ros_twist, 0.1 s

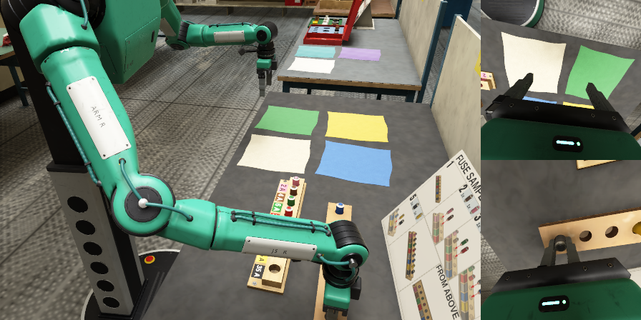R 623 -394 842, 0 1 -100, 16 99 1, 21. L 428 458 1022, 1 0 -100, 16 99 0, 110. Base. Camera 501 -901 1555, -11 84 -54, 99 12 -3

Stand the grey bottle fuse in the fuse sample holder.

right_twist: {linear: {x: 0.000, y: 0.002, z: 0.045}, angular: {x: 0.00, y: 0.00, z: 0.00}}
right_gripper: {position: 0.016}
left_twist: {linear: {x: 0.000, y: 0.000, z: 0.000}, angular: {x: 0.00, y: 0.00, z: 0.00}}
left_gripper: {position: 0.110}
cmd_vel: {linear: {x: 0.000, y: 0.000}, angular: {z: 0.00}}
